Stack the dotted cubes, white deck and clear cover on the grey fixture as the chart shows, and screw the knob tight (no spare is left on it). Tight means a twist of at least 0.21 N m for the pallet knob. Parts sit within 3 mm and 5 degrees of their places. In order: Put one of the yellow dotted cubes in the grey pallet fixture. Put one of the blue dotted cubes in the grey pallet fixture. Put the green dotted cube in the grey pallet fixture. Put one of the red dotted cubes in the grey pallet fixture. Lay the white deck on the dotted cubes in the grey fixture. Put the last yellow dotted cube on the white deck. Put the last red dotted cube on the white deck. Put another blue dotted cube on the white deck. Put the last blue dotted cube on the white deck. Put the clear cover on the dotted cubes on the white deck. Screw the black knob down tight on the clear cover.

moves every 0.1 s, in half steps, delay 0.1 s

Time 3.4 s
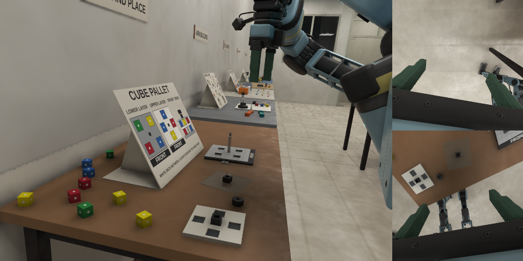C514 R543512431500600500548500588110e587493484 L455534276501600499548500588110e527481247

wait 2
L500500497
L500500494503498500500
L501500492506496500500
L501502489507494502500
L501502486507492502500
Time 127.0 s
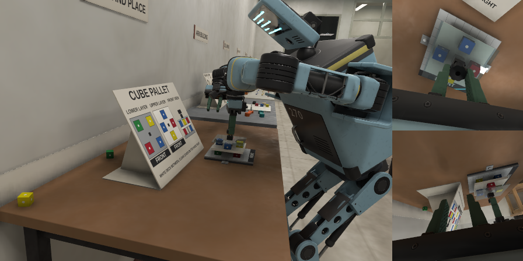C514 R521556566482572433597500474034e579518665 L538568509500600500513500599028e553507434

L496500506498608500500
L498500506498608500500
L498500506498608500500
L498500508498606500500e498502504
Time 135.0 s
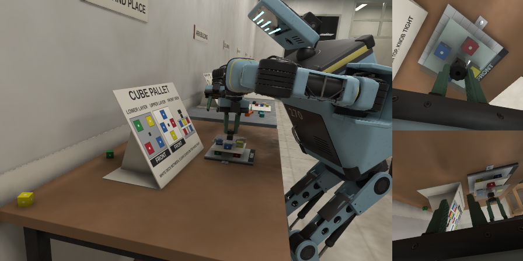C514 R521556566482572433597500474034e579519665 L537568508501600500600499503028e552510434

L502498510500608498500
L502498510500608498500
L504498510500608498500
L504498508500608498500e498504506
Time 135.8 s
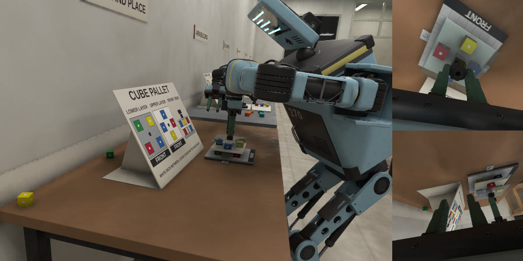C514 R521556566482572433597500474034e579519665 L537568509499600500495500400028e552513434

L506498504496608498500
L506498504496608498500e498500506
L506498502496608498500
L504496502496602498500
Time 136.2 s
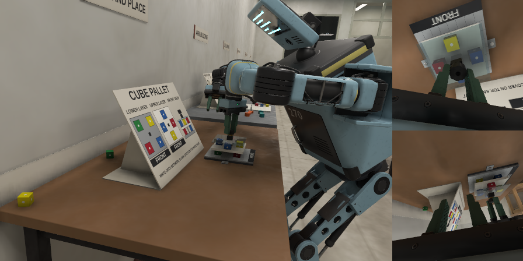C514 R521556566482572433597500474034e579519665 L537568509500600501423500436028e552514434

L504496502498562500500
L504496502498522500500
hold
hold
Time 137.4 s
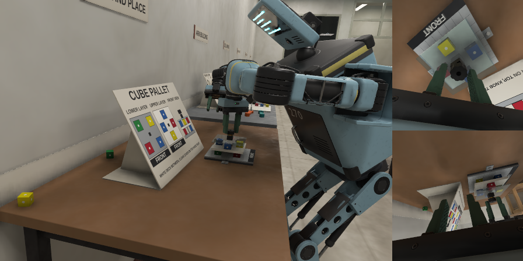C514 R521556566482572433597500474034e579519665 L537568509500600500415500448038e552514434

L502502500502394500500
L500500500502394500500e500492502
L500500500502392502500
L500500500502392502500
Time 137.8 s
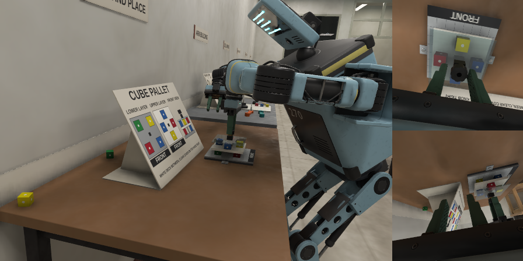C514 R521556566482572433597500474034e579518665 L538568510500600500480500402038e552514435

L500500500502392500500e500492502
L500500500502394500500
L500500500502394502500
L500500500502392502500e502488498
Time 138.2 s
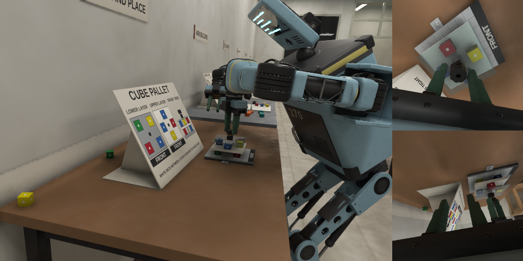C514 R521556566482572433597500474034e579519665 L538568510501600500558500419038e552512435

L500500500502392500500
L500498500502392500500
L500500500502392500500e500494502
L500500500502394500500
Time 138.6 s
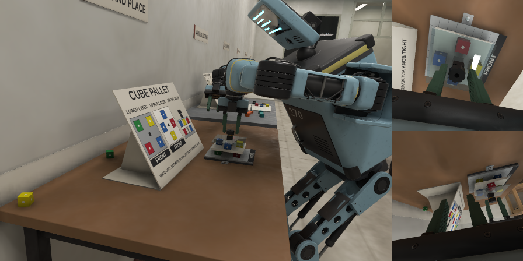C514 R521556566482572433597500474034e579518665 L538568510501600500599499488038e552511434

L500500500502394502500
L500500500502392502500e502488498
L500500500502392500500
L500500500502394500500
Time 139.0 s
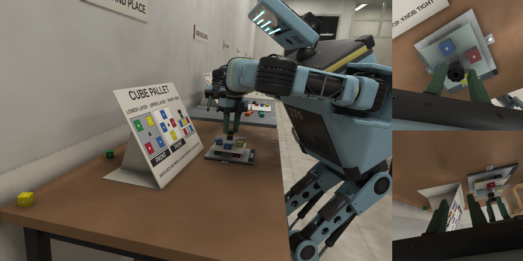C514 R521556566482572433597500474034e579519665 L538568510500600501576499564038e552509434

L500500500502394502500e500488500
L500500500502392502500
L500500500502392500500e502488500
L500500500502394500500
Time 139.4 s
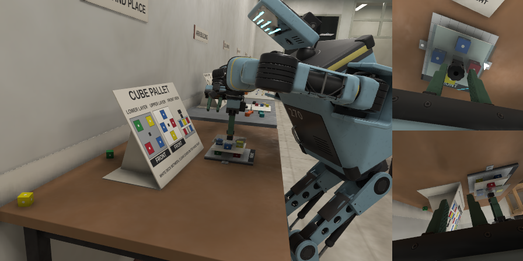C514 R521556566482572433597500474034e579519665 L538568510500600501505499600038e553507435

L500500500502392502500e502488500
L500500500502392502500
L500500500502394502500e502486502
L500500500502394500500
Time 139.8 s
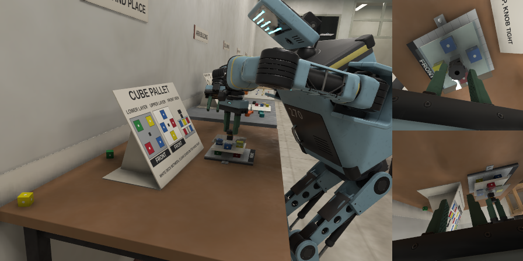C514 R521556566482572433597500474034e579518665 L538568510500600500430500572038e553504435

L500500500504400500500e504484500
L500500500502438502500
L500498498500480502500
L500498500500496500500
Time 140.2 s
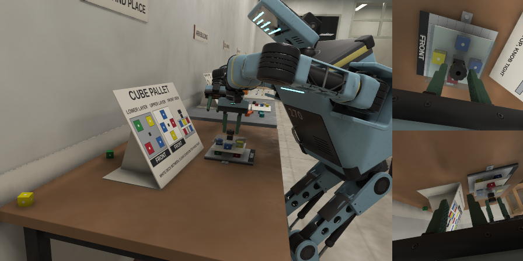C514 R521556566482572433597500474034e579519665 L538568510500600500402500522038e554501435

L500500500500500500462
hold
hold
hold
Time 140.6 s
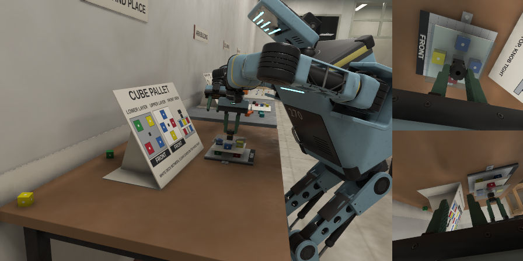C514 R521556566482572433597500474034e579519665 L538568510499600500402499521028e554501435

L500500500500508500500
L500500500500546498500
L500500500498586498500
L500500500498604498500
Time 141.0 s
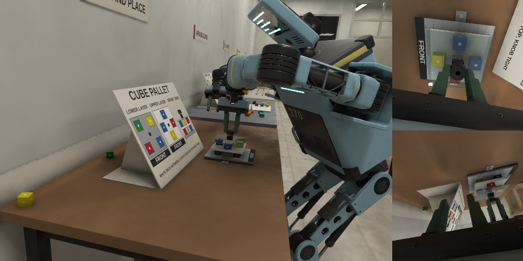C514 R521556566482572433597500474034e579519665 L538568509500600501410499544028e554502435

L500500500498606498500e498508502
L498500502498606498500
L498500502498608500500
L498500502498608500500
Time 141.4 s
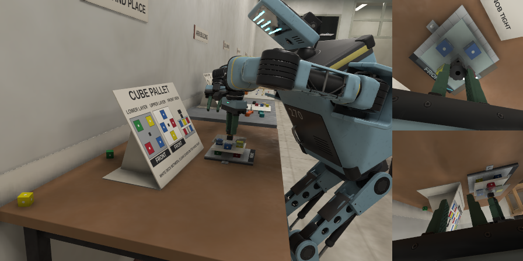C514 R521556566482572433597500474034e579519665 L538568509500600501471499596028e553505434

L498500504496606500500e498506504
L498500504496606500500
L498498506498608500500
L498498506498608500500
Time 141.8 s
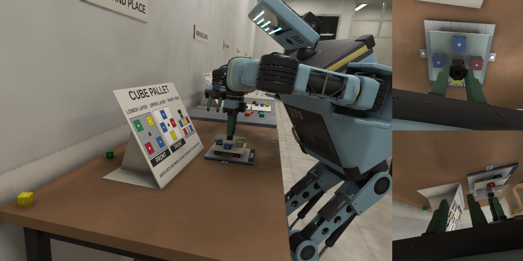C514 R521556566482572433597500474034e579519665 L538568509500600501550499587028e553508434

L498498506498608500500e498502504
L498498508498608500500
L500498508498608500500
L500498508498608500500
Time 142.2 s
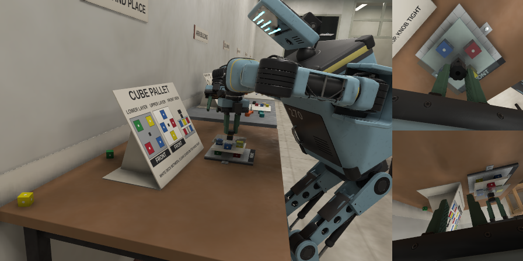C514 R521556566482572433597500474034e579519665 L538568508501600500597499522028e553510434

L502498508500608500500e498502506
L502498510500608498500
L502498508498608498500
L504498508500608498500
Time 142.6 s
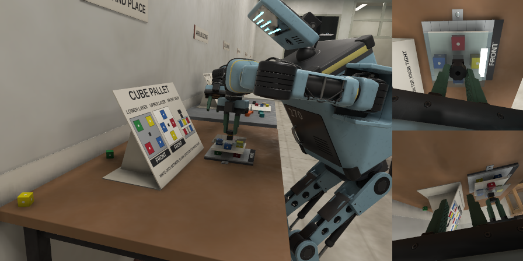C514 R521556566482572433597500474034e579519665 L537568509500600500583500444028e552511434

L504498508500608498500e498506504
L504498508498608498500e498500506
L506498506498608496500e498502506
L506498506498608496500
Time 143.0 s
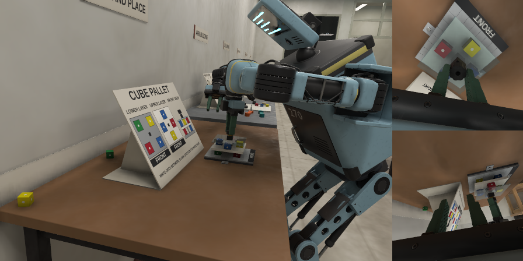C514 R521555566482572433597500474034e579519665 L537568509499600500515500401028e552513434

L506498506496608498500
L506498504496608498500
L506498504496608498500e498500506
L504498504496608498500
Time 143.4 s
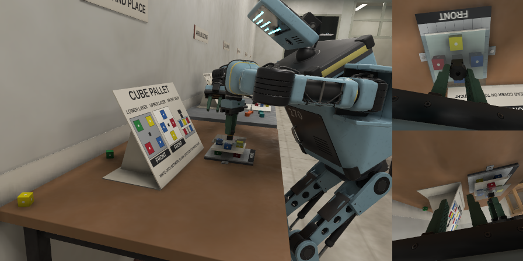C514 R521556566482572433597500474034e579519665 L537568509500600501438500422028e552515434

L504498502496600498500
L504496502498562500500
L504496502500522500500
hold
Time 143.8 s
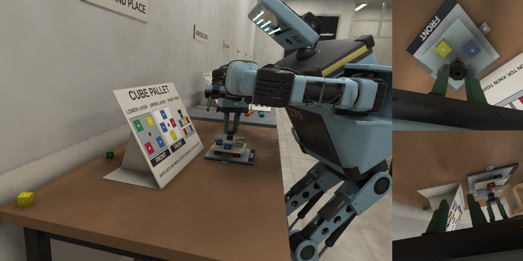C514 R521556566482572433597500474034e579519665 L537568509500600500405500469028e552516434

hold
L502496502500498500515
L502496502500498500510
hold
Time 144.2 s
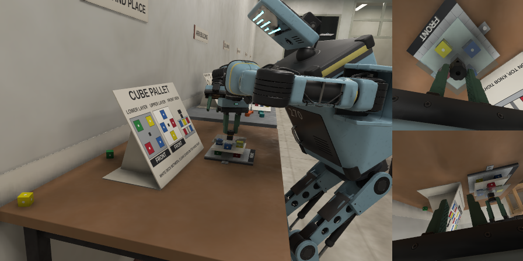C514 R521556566482572433597500474034e579519665 L537568510500600501405500469039e552516434

hold
L500502500500492500500
L500502500500454500500e500494500
L502500500502414500500
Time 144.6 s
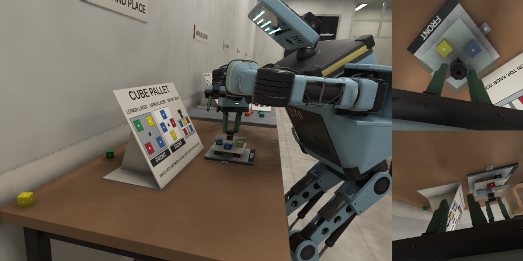C514 R521556566482572433597500474034e579519665 L538568510500600500408500462038e552515434

L500498500502396502500e500492502
L500500500502394502500
L500500500504394500500e500494502
L500500500504392500500
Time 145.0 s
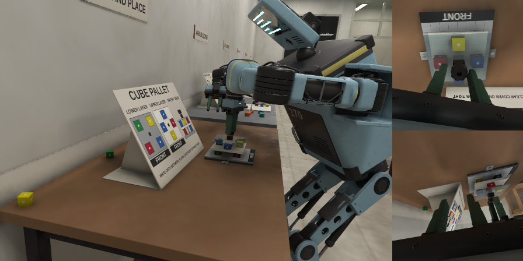C514 R521556566482572433597500474034e579519665 L538568510500600500461500408038e552514434

L500500498502392500500
L500500500502392500500e502488498
L500500500502392502500
L500500500502394502500
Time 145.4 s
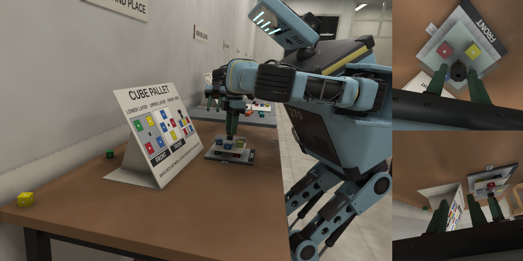C514 R521555566482572433597500474034e579519665 L538568510500600501542501409038e552513434

L500502500502394500500
L498500500502392500500e500490502
L500500500504392500500
L500498500502394502500
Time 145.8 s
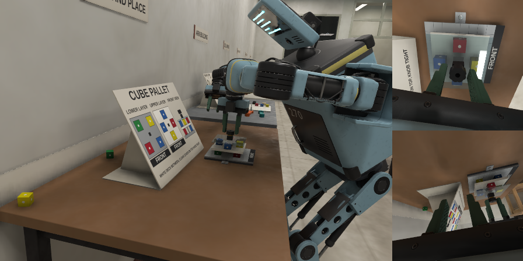C514 R521556566482572433597500474034e579518665 L537568510500600501595500468038e552511434

L500500500502394502500e500490504
L500500500502392500500
L500500500504392500500
L500500500504392502500e502488498
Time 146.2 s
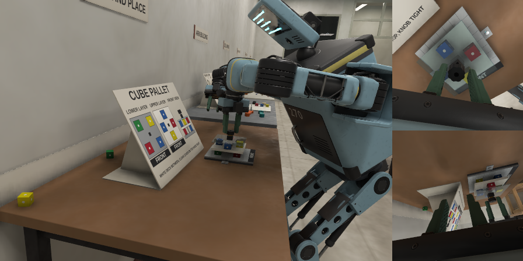C514 R521556566482572433597500474034e579518665 L538568510500600500588500548038e552510434

L500500500502392502500
L500500500502394500500
L500500500504394500500e500490500
L500500500504394500500
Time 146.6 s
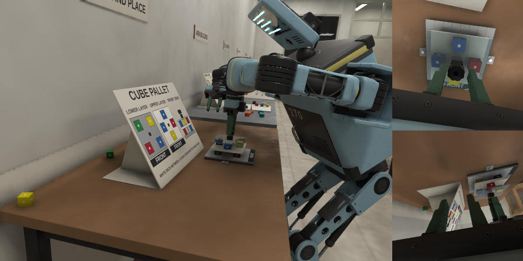C514 R521556566482572433597500474034e579519665 L538568510499600500525500597038e552508435

L500500500502392502500
L500500500502392502500e502488500
L500500500502394500500
L500500500504392500500
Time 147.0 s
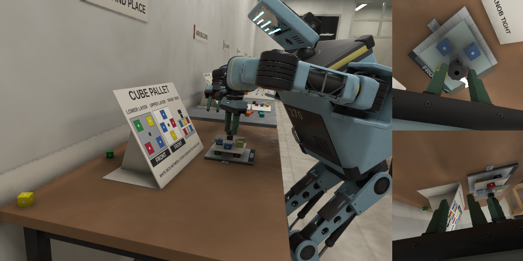C514 R521556566482572433597500474034e579519665 L538568510499600500446500584038e553506435

L500500500504392502500e502488502
L500500498502400502500
L502500500502438500500
hold
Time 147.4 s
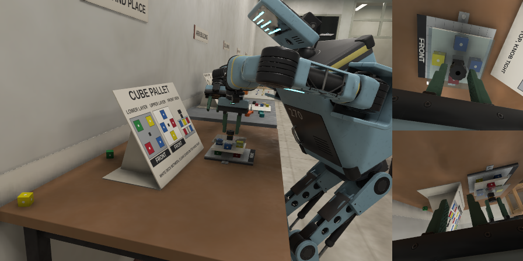C514 R521556566482572433597500474034e579519665 L538568509500600500403500524038e553503435

L500500500500498500500
L498500500500500500462
hold
hold
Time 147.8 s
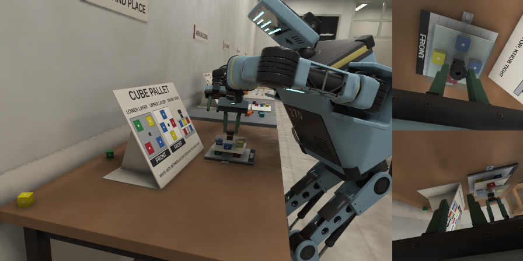C514 R521556566482572433597500474034e579519665 L538568510500600500402500520029e553503435

hold
L500500500500508500500
L500500500498546500500
L500500500498588500500e500504498
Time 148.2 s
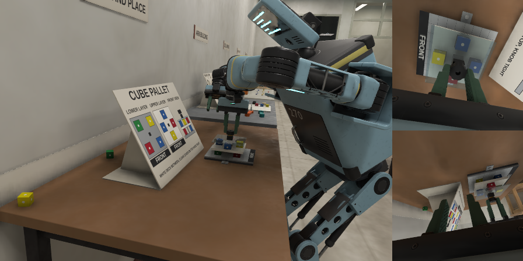C514 R521556566482572433597500474034e579519665 L538568509500600500404500527028e553504435

L500498500498604500500
L500498500496606500500
L498498502496608500500e498508500
L498498502496608498500
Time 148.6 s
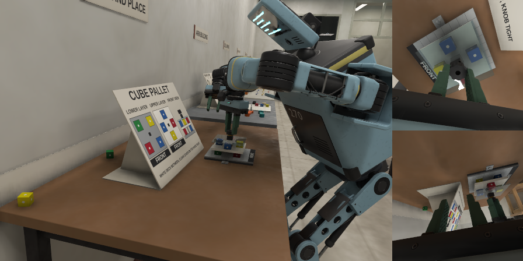C514 R521556566482572433597500474034e579519665 L538568509499600501451499587028e553506434

L498498502496608498500
L498498504496608500500e498504504
L498498504496608500500
L498498506496608500500
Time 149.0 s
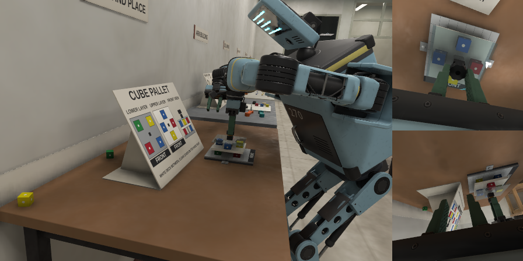C514 R521556566482572433597500474034e579519665 L538568509500600501531499595028e553508434

L498498506498608500500
L498498506498608500500e498504504
L498498508498608500500
L500498508498608500500
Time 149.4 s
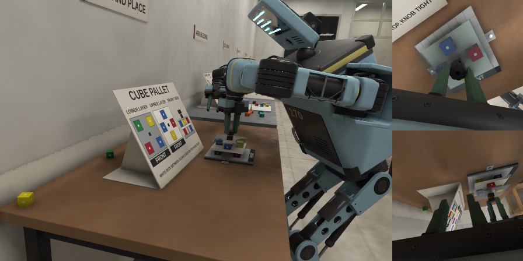C514 R521556566482572433597500474034e579519665 L538568508500600500591500542028e553510434

L500498508498608500500e498504504
L500498510500608500500e498502506
L502498510500608500500e498506504
L502498508500608498500e498508504
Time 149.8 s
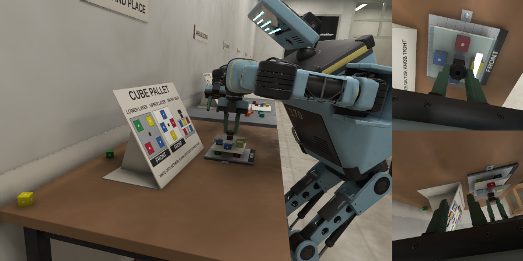C514 R521556566482572433597500474034e579519665 L537568508500600500593500463028e552511434

L504498508498610498500e498506504
L504498508498608498500e498506504
L504498508498608498500e498508504
L504498506498608498500e498504506
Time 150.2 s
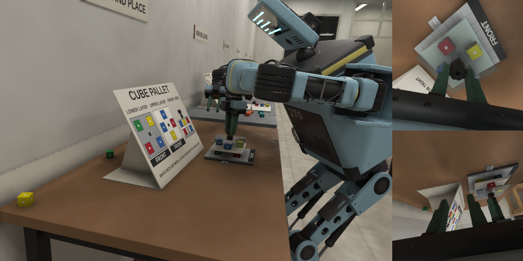C514 R521556566482572433597500474034e579519665 L537568509499600500536500407028e552513434

L506496506498608496500
L506496506496608496500
L506496504496608498500e498500506
L504496504496608498500
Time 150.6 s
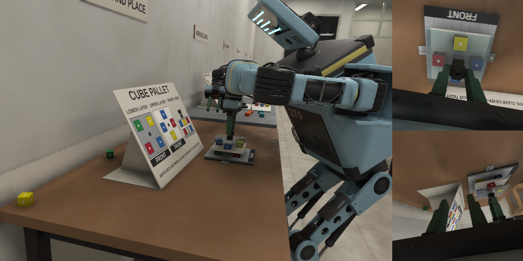C514 R521556566482572433597500474034e579519665 L537569509500600501456500410028e552514434

L504496504496608498500
L504496502496602500500
L504496502498562500500
L504496502500522500500
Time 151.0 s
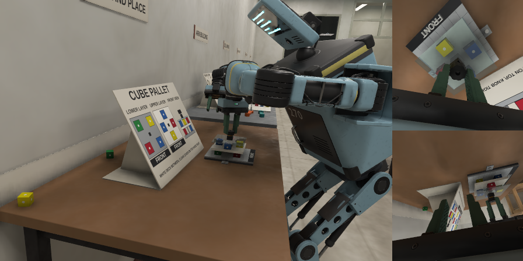C514 R521556566482572433597500474034e579518665 L537569509500600500406500465028e552516434

Le500490502
hold
hold
L502496502500498500514
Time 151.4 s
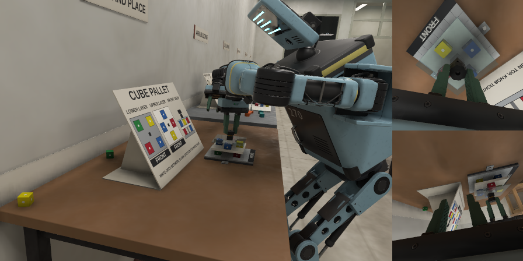C514 R521556566482572433597500474034e579519665 L537569509500600501405500470028e552515434

L502496502500498500510
hold
hold
L500500500500492500500
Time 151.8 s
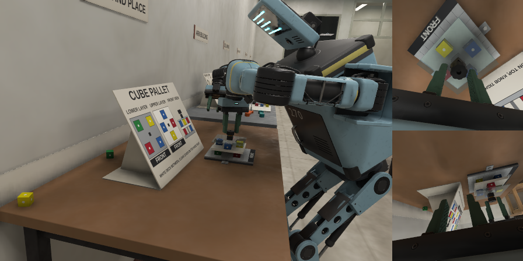C514 R521556566482572433597500474034e579519665 L538568510500600501405500469038e552515434

L500500500500456500500
L500500500502416500500
L500500500502396500500e500494500
L500500500502394502500
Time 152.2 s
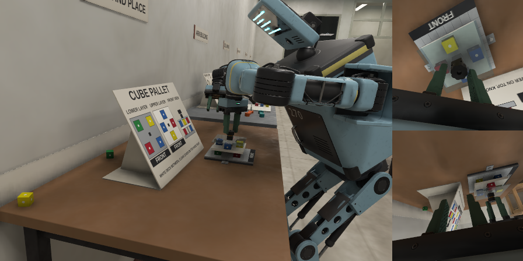C514 R521556566482572433597500474034e579519665 L538568510500600501427501432038e552515434

L500500500502394502500
L502500500502394500500e500496502
L500502500502394500500
L500500500502394500500e500490502
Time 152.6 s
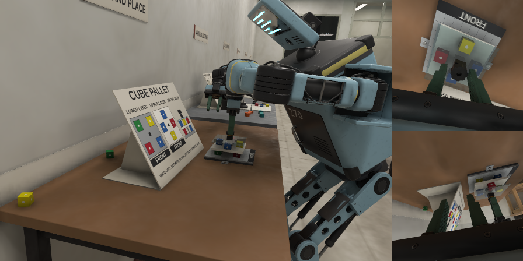C514 R521556566482572433597500474034e579519665 L538568510500600500500500400038e552514434

L500500500502394500500
L500498500502394502500
L500500500502394502500e502494496
L500500500504394500500
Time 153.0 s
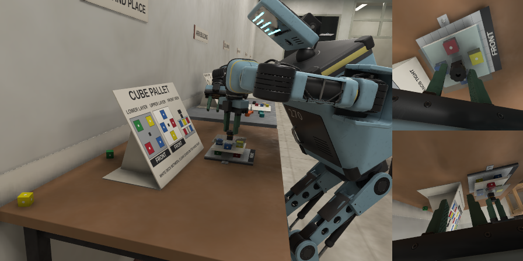C514 R521556566482572433597500474034e579519665 L538568510500600501573500431038e552513434

L500500500504394500500e502490498
L500502500502394500500
L500500500502394500500
L500500500502394500500e500492502
